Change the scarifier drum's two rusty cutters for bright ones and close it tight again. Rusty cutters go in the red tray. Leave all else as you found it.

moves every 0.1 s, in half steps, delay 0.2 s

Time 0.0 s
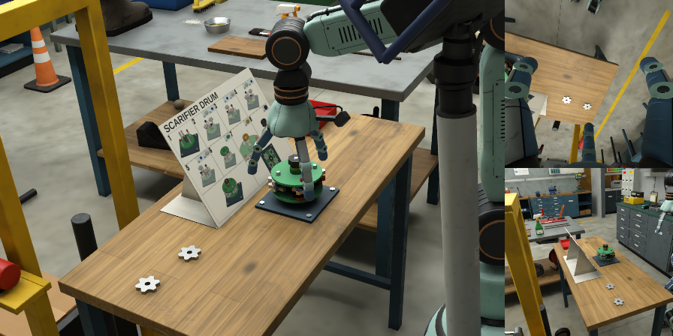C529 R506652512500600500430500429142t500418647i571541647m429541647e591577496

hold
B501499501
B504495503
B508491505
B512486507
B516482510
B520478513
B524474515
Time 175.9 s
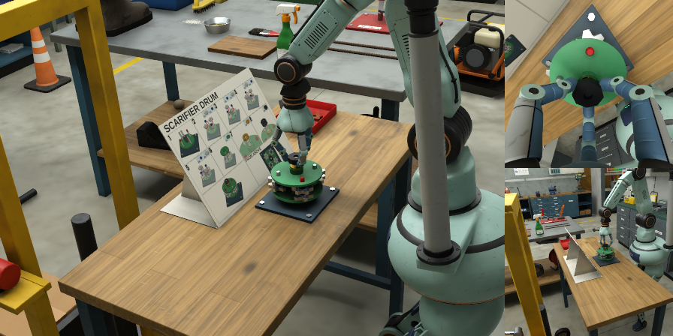C529 R511706620499600500597501474036t500474646i521513646m477513646e565582590

Rt500508497i490495496m510493496
Rt500503499i496498499m504497499
Rt500499500i501500500m500501500
Rt500497500i502502500m498501500
Rt500495500i504502500m496502500
Rt500494500i506504500m495503500
Rt500496500i506503500
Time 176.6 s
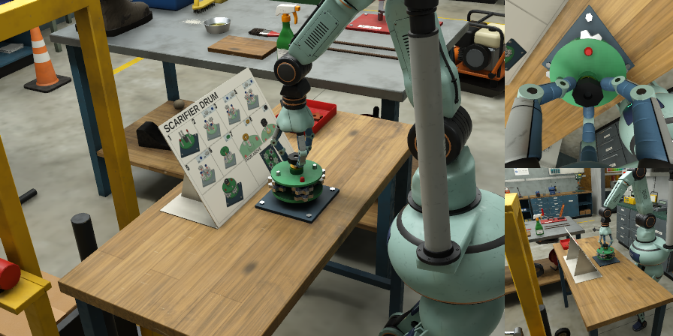C529 R511706620500600501597501474041t500471646i523514646m475514647e565582590

Ri504501500m498502500
R500500500500492500500
R500500500500450498500
R500500500500406498500
R500500500498386500500
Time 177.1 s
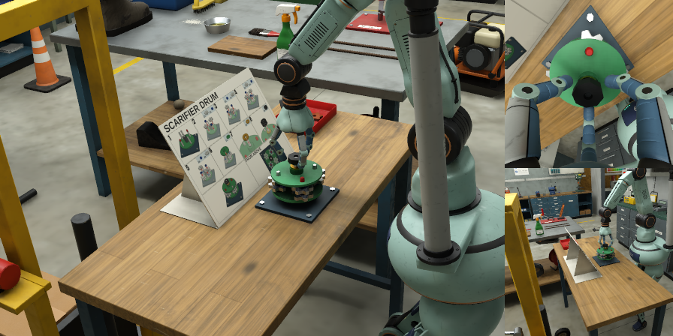C529 R511706620500600501598500481051t500466646i529517647m471517647e565582590

R500500500498384500500
R500500500500382500500
R500500500500380500500
R500500500500380500500
R500500500498382500500
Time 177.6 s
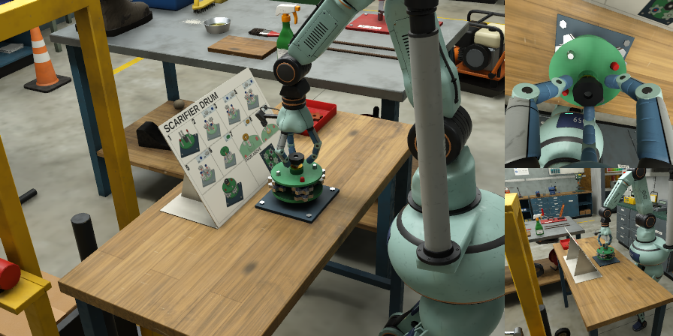C529 R511706620500600501555499584051t500466646i529516647m471517647e565582590

R500500500498380500500
R500500500500382500500
R500500500500382500500
R500500500500380500500
R500500500500380500500
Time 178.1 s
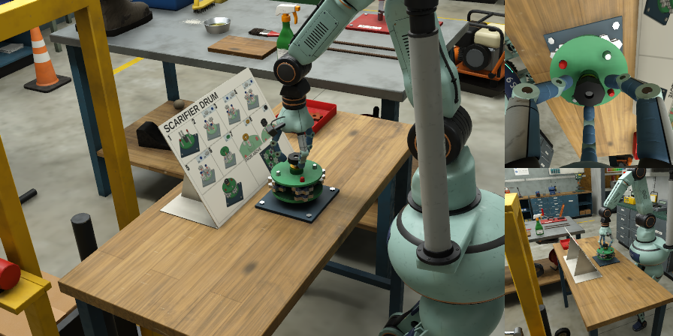C529 R511706620500600501460499592051t500466646i529516647m471517647e565582590

R500500500500380500500
R500500500500382500500
R500500500500382498500
R500500500500380498500
R500500500500382500500
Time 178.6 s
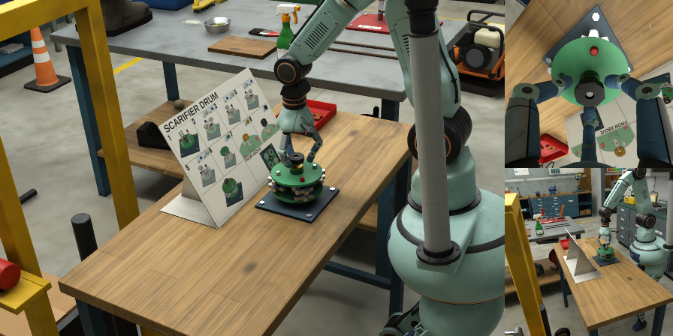C529 R511706620500600501400500492051t500466646i529516647m471517647e565582590

R500500500500382500500
R500500500500380500500
R500500500500380500500
R500500500500380500500
R500500500500382500500
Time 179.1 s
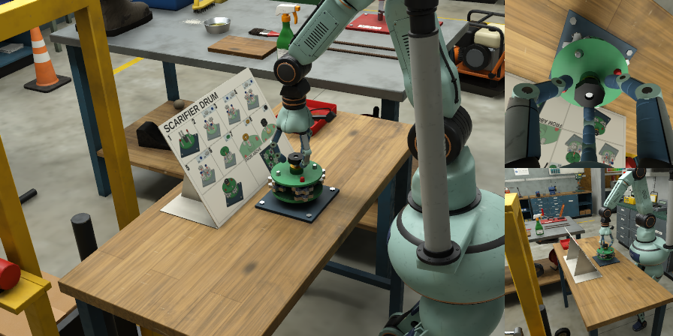C529 R511706620500600501463500407051t500466646i529516647m471517647e565582590

R500500500500382500500
R500500500500382500500
R500500500500390500500
R500500500500432500500
R500500500500476500500
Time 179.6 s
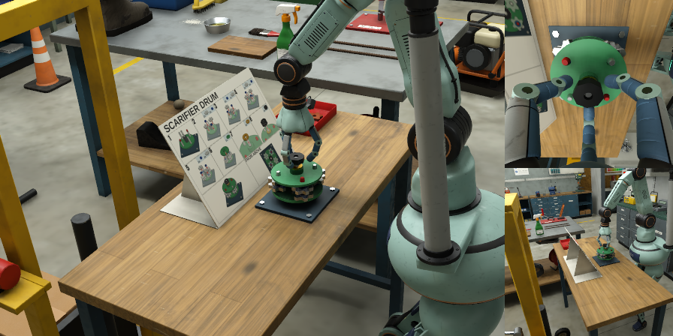C529 R511706620500600500565500424051t500466646i529516647m471517647e565582590

hold
hold
Rt500505500i495497500m505497500
Rt500501500i498499500m502499500
Rt500506498i491495497m509495497
Rt500504500i496498500m504497500
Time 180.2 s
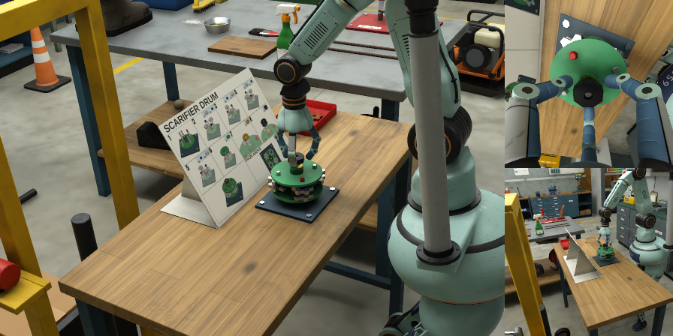C529 R511706620500600500573500432047t500468646i527515647m472516647e565582590

hold
Rt500498501i501501501m500500501
Rt500504498i492496497m508495497
Rt500511495i485492492m516491492
R500502500500508500500t500515494i481489490m519489490
R500500500500550500500i482490492
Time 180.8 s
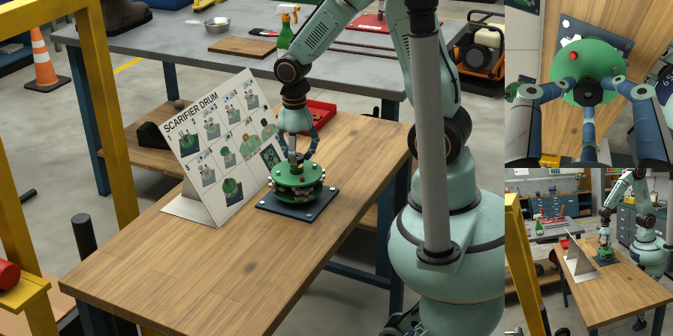C529 R511706620500600500573500432038t500472646i523513646m477514646e565582590

R500500500500594500500i483492492
R500500502500616500500i482492492
R500500502500618500500
R500500502500620500500t500512496m518488491
R500500502500620500500
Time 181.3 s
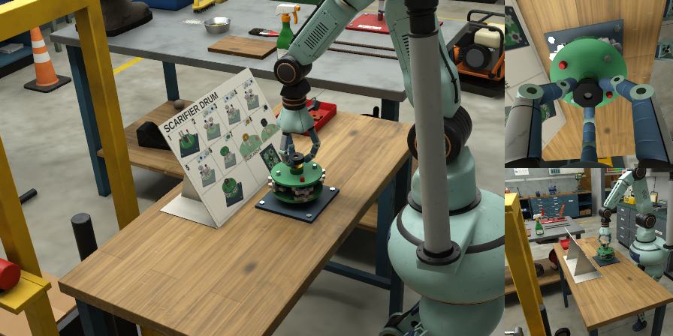C529 R511706620500600500524500403036t500473645i522512645m478514646e565582590

R500500502500618500500
R500500502500620500500
R500500502500618500500
R500500502500618500500
R500500502500618500500
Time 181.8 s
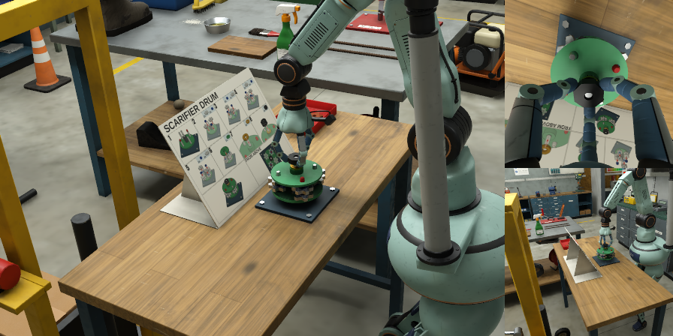C529 R511706620500600500416500445036t500474645i522512645m478514646e565582590

R500500502500620500500
R502500502500620500500i481492491m517487491
R502500502500618500500
R502500502500620500500
R502500502500618500500
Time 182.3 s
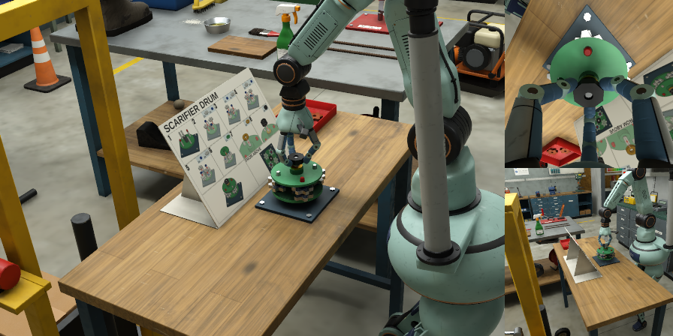C529 R511706620500600500414500551036t500474645i523512645m478514646e565582590

R502500502500620500500
R504500501500618500500
R504500501500618500500t500512495i480493491
R504500499500618500500
R504500499500618498500
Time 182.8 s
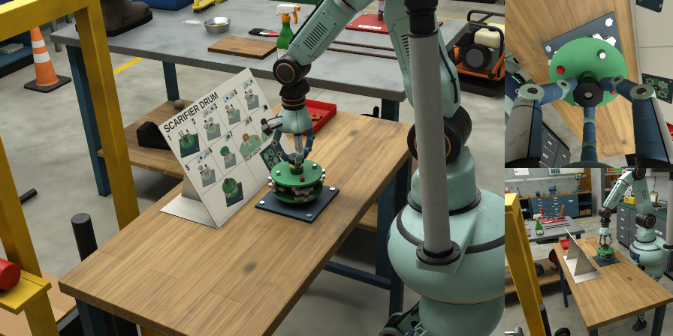C529 R511706620500600500497500600036t500473646i522512645m478514645e565582590

R502500500500618498500
R502500500502618500500
R502500500502618500500
R502500498500620500500
R502500498500610500500
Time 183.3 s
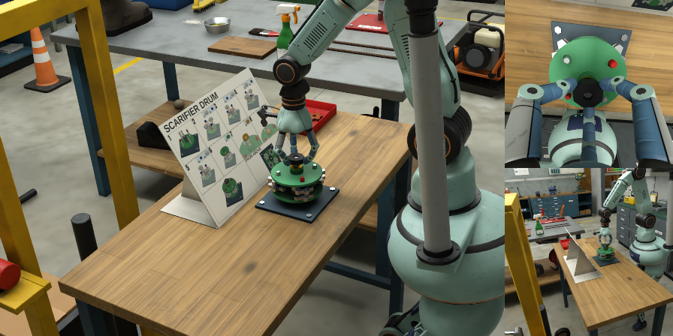C529 R511706620500600501593500537036t500473645i522512645m477513646e565582590

R500500500500570500500
R500500500500526500500i481494492
hold
hold
Rt500506498i490497497m509494497
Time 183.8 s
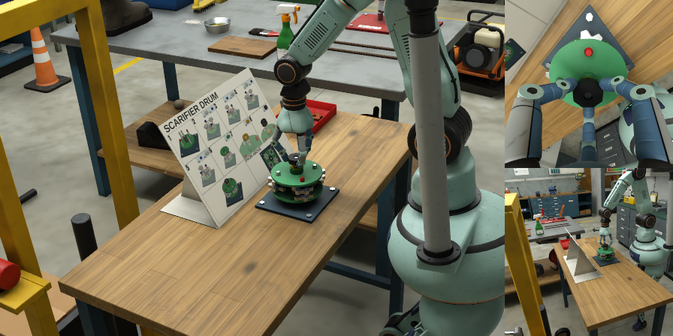C529 R511706620499600500597501474036t500473645i522512645m477513646e565582590

Rt500499500i500499500m501500500
Rt500498500i502501500m498501500
Rt500496500i504502500m497502500
hold
Ri502501500
Ri502502500m498501500
Rt500499500i503502500m498501500
R500500500500474500500t500498501i503502501m498501500
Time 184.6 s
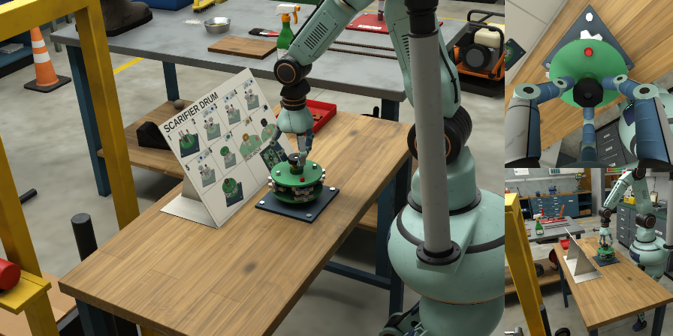C529 R511706620500600500597500474045t500469646i526514646m474515646e565582590

R500498500500426500500
R500498500500394500500
R500500500500384500500m499501500
R500502500500382500500
R500500500500380500500
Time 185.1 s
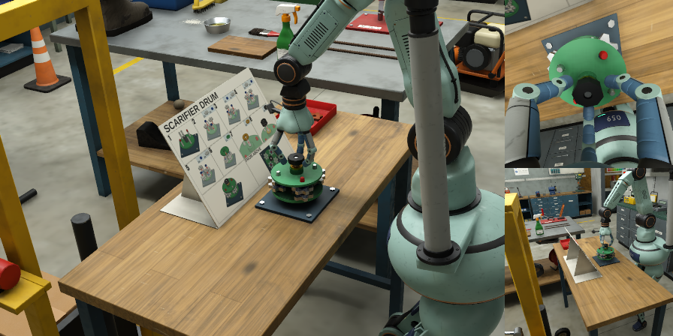C529 R511706620500600500591500541050t500467647i529516647m472516646e565582590

R500500500500380500500
R500500500500382500500
R500500500500382500500
R500500500500380500500
R500500500500382498500
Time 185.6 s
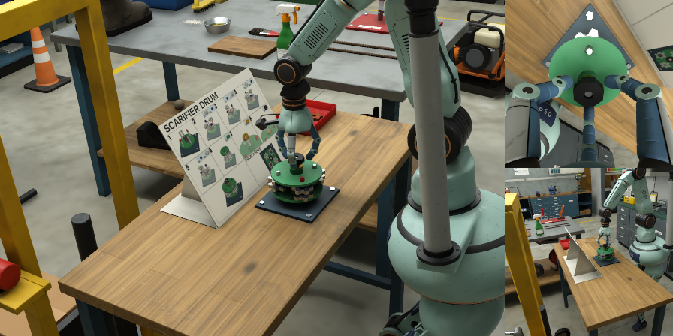C529 R511706620500600501503499600051t500467647i529516647m471517646e565582590

R500500500500382498500
R500500500500380500500
R500500500498380500500
R500500500500382500500
R500500500500380500500
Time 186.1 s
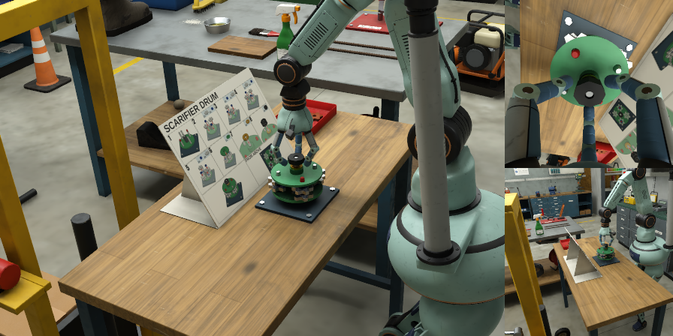C529 R511706620500600500412500547051t500467647i529516647m471517646e565582590

R500500500500382500500
R500500500500382500500
R500500500500380498500
R500500500500382498500
R500500500500382500500
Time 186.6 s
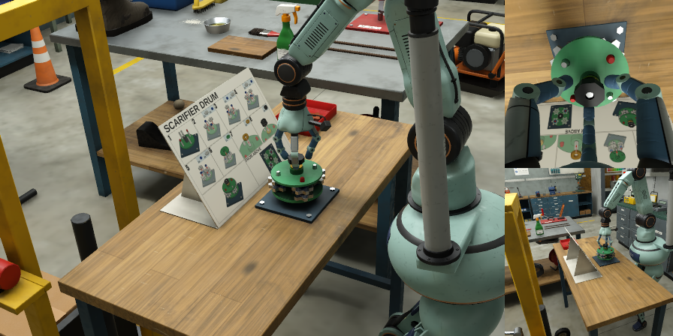C529 R511706620500600500413500450051t500467647i529516647m471517646e565582590

R500500500500382500500
R500500500500380500500
R500500500500380500500
R500500500500384500500
R500500500500382500500
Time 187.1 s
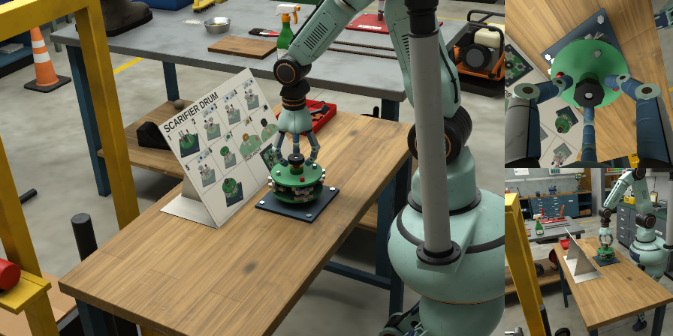C529 R511706620500600500518500402051t500467647i529516647m471517646e565582590

R500500500500408500500
R500500500500456500500
hold
hold
R500500500500500500500t500506500i495497500m504497500
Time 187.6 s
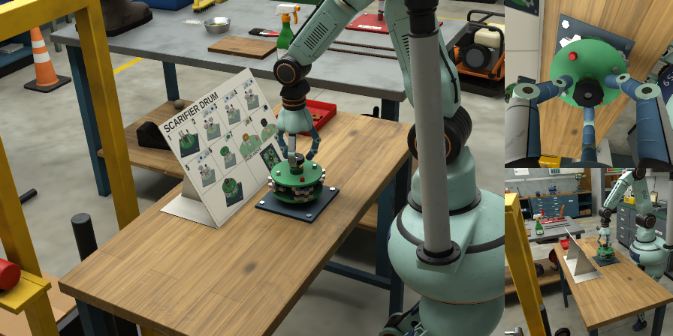C529 R511706620500600501573500432051t500467647i529516647m471517646e565582590

Rt500502500i498499500m501499500
Rt500507498i491495497m508495498
Rt500505500i496498500m504498500
Rt500504500
Rt500500501i500500501m501500500
Rt500506497i492495496m509495496
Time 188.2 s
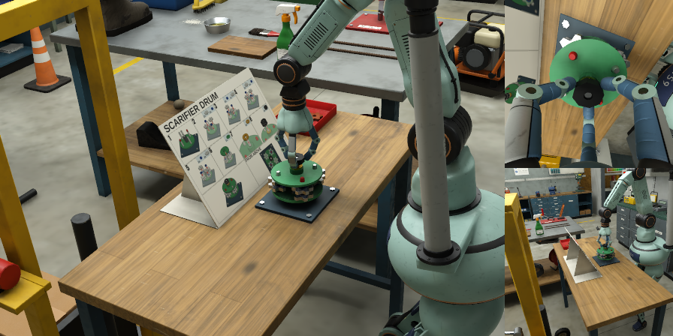C529 R511706620500600501573500432040t500472647i523513646m475515646e565582590

Rt500512494i484491492m517490492
R500500500500508500500t500515493i481489490m520488490
R500500500500550500500i483490491m519489491
R500500500500594500500
R500498500500614500500m518490492
R500498502500618500500i482491492
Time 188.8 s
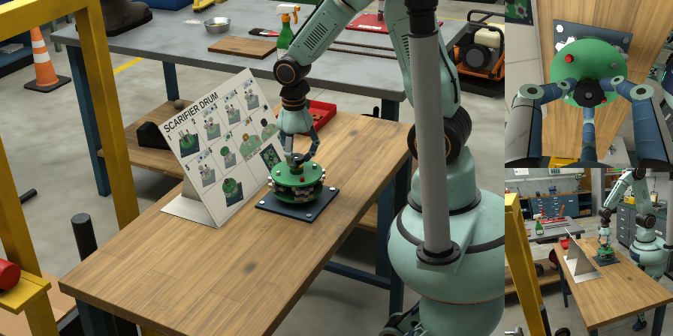C529 R511706620500600500544500410036t500473645i522512645m476514645e564582590

R500500502500618500500
R500498500500620500500
R500498500500620500500
R500500502502620500500
R500500502502620500500
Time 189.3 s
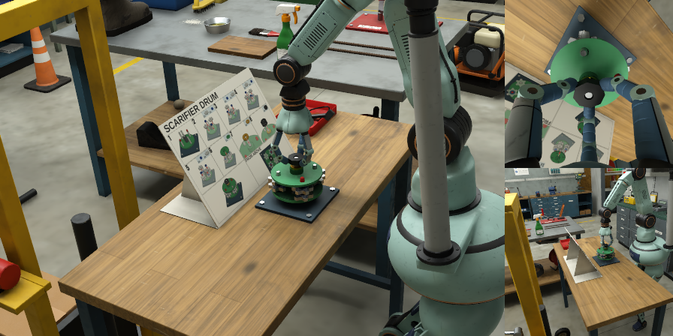C529 R511706620500600500440500420036t500474645i522512645m477514645e564582590

R500498502500618500500t500513495i481490491m517488492
R502498502500618500500
R502500502500620500500
R502500502500618500500
R502498502500618500500
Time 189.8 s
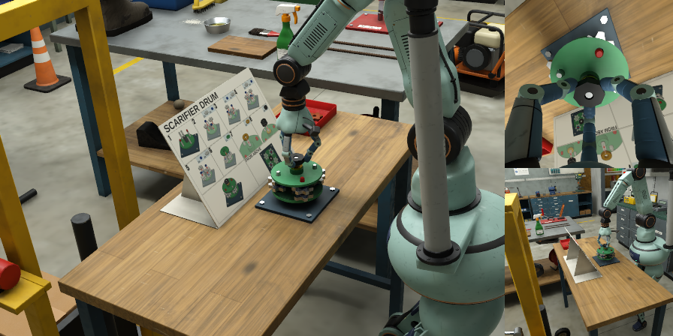C529 R511707620500600500400500509036t500474645i522512645m477514645e564582590

R502498502502620500500
R502500502502618500500
R502500500500618500500
R502498500500618500500i480492491m515488493
R502498502500618500500
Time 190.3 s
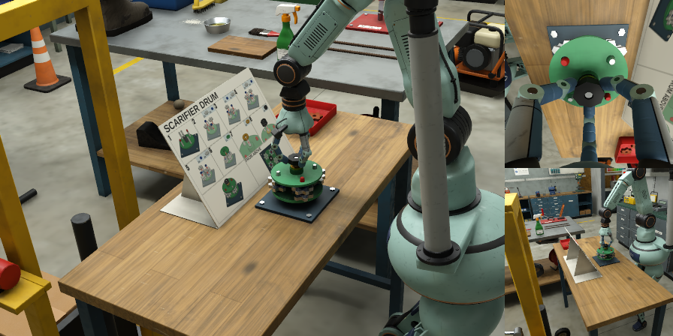C529 R511707620500600501475499597036t500473646i523512645m477514645e565582590

R502500500500620500500
R502500500500620500500
R502500500500618500500m517489492
R502500500500618500500
R502498500500620500500
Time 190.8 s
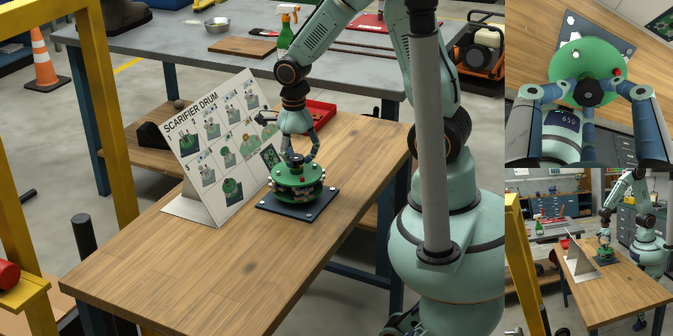C529 R511707620500600501575500566036t500473646i522512645m476513646e564582590

R502498500500622500500
R500500500500612500500
R500500500500568500500
R500498500500526500500
hold
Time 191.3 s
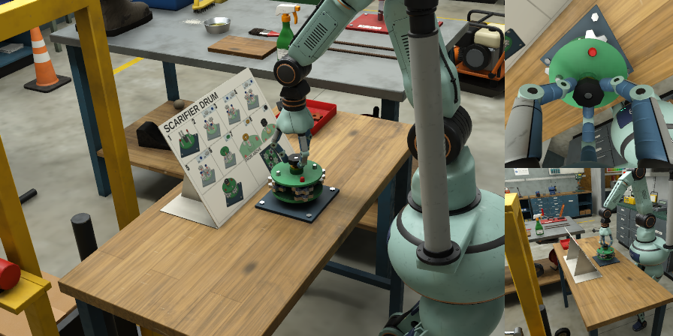C529 R511707620500600500598500479036t500473646i521512645m476513646e564582590

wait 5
Ri482491491m518490492
hold
hold
Rt500507497i491495496m509495496
Rt500499500i499500500m500499500
Rt500498500i502501500m498501500
R500498500t500496500i503502500m497502500
Ri503502500m497502500
hold
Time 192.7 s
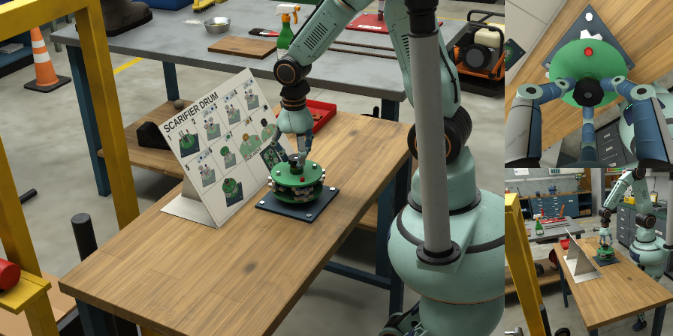C529 R511706620500600500597500474041t500471646i523513646m474514646e564582590

Ri503502500
Rt500499500i503502500m499501500
R500500500500474500500t500498501i503502501
R500500500500428500500
R500500500500398500500
R500500500500388500500m500501500
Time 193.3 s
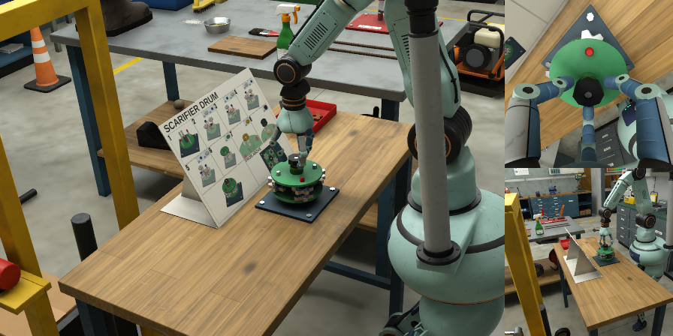C529 R511706620500600500599500488049t500467646i528516646m471516646e565582590

R500500500500386500500
R500500500500386500500
R500500500500386500500
R500500500500386500500
R500500500500386500500
